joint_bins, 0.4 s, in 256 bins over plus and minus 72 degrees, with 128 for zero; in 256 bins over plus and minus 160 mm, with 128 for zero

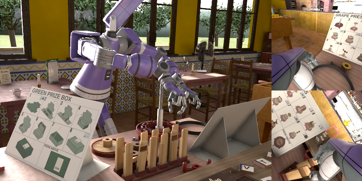R joints 105 34 -98 89 42 -70 59, 622 -169 232, 6 -29 -95, 100 4 5, 31, tips 15 24 125, 24 70 126, 7 70 126, -10 40 66. L joints 66 74 -80 107 14 -28 120, 502 299 133, 29 -50 -82, -87 -50 0, 68, tips 15 -5 125, 24 -88 125, 6 -88 125, -10 -41 65. Torso joints 475. Base. Camera 1192 -1328 616, -56 80 -22, 82 58 3

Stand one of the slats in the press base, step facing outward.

123 145 131 126 132 132 136 82 128 128 128 128 128 128 128 128 128 128 128 128 128 128 128 128 128 128 128 182 128 128 128 128 128 128 128 128 128 128 128 128 128 128 128 128
